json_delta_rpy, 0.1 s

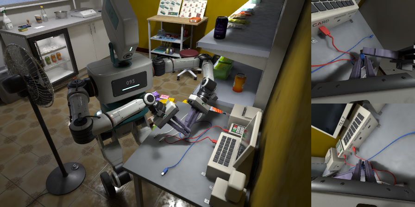R 456 129 80, 49 55 -68, -22 -67 -71, 12. L 428 149 70, 19 -74 -65, -21 -68 71, 14. Base. Camera 973 -397 745, -69 46 -56, 56 83 -2

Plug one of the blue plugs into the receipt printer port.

{"right": {"grip": 0.18}, "left": {"grip": 0.00}}
